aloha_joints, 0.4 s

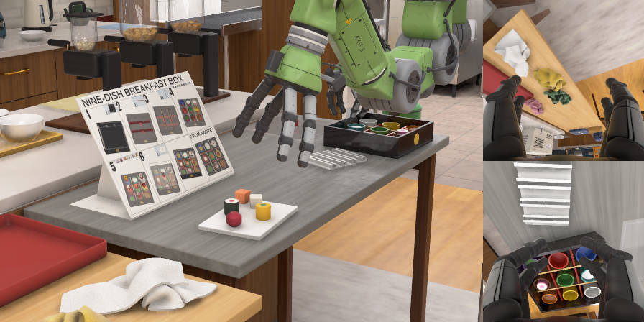R joints 47 -3 32 89 105 164 89, 348 -483 122, -1 -1 -100, 86 -51 0, 53, tips 18 -34 147, 18 34 147, -18 34 146, -18 -34 147. L joints 74 -10 79 66 127 154 2, 255 633 322, 27 26 -93, -69 72 0, 126, tips 18 74 147, 18 -74 147, -18 -74 147, -18 74 147. Torso joints 792. Base. Camera -78 1765 642, 30 -91 -28, -95 -32 0
[1.294, -0.166, 1.373, 1.145, 2.221, 2.680, 0.037, 1.00, 0.018, 0.074, 0.147, 0.018, -0.074, 0.147, -0.018, -0.074, 0.147, -0.018, 0.074, 0.147, 0.812, -0.047, 0.551, 1.561, 1.826, 2.870, 1.558, 0.42, 0.018, -0.034, 0.147, 0.018, 0.034, 0.147, -0.018, 0.034, 0.146, -0.018, -0.034, 0.147, 0.792, 0.000, 0.000, 0.000]

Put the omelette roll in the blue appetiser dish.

[1.294, -0.166, 1.373, 1.144, 2.222, 2.681, 0.036, 1.00, 0.018, 0.074, 0.147, 0.018, -0.074, 0.147, -0.018, -0.074, 0.147, -0.018, 0.074, 0.147, 0.518, -0.078, 0.594, 1.540, 1.854, 2.853, 1.398, 0.41, 0.018, -0.035, 0.147, 0.018, 0.034, 0.147, -0.018, 0.034, 0.147, -0.018, -0.034, 0.147, 0.792, 0.000, 0.000, 0.000]
